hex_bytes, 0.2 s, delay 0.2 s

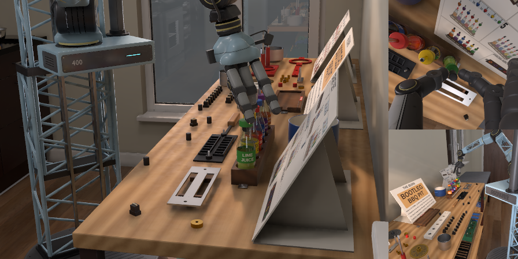R 114 352 1320, 21 98 -3, 26 -8 -96, 17, tips 0 -21 175, 30 108 170, 0 20 177, -30 101 174. Base. Camera 546, -1 30 96, 100 3 0

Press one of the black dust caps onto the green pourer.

82381074F8047EC7FFEC780083780E80085A7B38007D880D8008867A0800800800
